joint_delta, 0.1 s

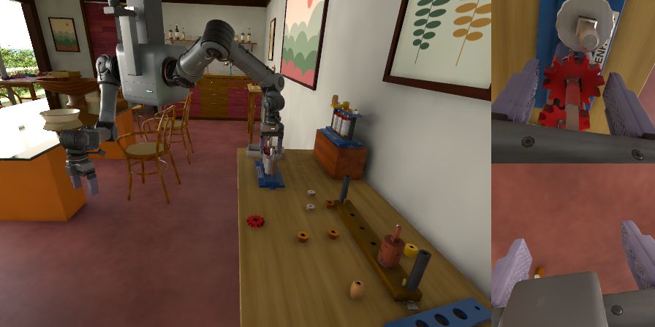R joints 21 -10 -40 84 21 -108 20, 461 42 783, 0 0 -100, 0 -100 0, 94. L joints 126 47 87 115 58 12 -47, -5 649 917, 0 0 -100, 47 -88 0, 65. Torso joints 375. Base. Camera 984 996 1303, -83 -39 -40, -44 90 4

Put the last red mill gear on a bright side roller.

R501500500499500500500500 L505479477505517519509509
